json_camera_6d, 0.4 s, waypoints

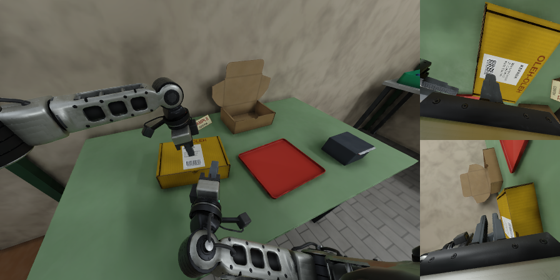R 14 82 418, 16 -56 81, 2 83 56, 12. L -64 40 469, 17 72 67, -19 -65 74, 0. Base. Head -12 41. Camera 1253, 0 -75 -66
{"right": {"position": [0.014, 0.082, 0.418], "rotation": [0.986, 0.073, -0.147, 0.023, 0.825, 0.564], "gripper": 0.012}, "left": {"position": [-0.064, 0.040, 0.469], "rotation": [-0.966, 0.256, -0.028, -0.193, -0.646, 0.738], "gripper": 0.000}, "base": [0.000, 0.000, 0.000], "head": [-0.208, 0.720]}

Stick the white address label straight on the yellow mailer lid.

{"right": {"position": [0.074, 0.068, 0.418], "rotation": [0.998, -0.003, -0.062, 0.038, 0.824, 0.565], "gripper": 0.060}, "left": {"position": [-0.144, 0.045, 0.433], "rotation": [-0.968, 0.248, -0.026, -0.185, -0.647, 0.740], "gripper": 0.060}, "base": [0.000, 0.000, 0.000], "head": [-0.211, 0.720]}
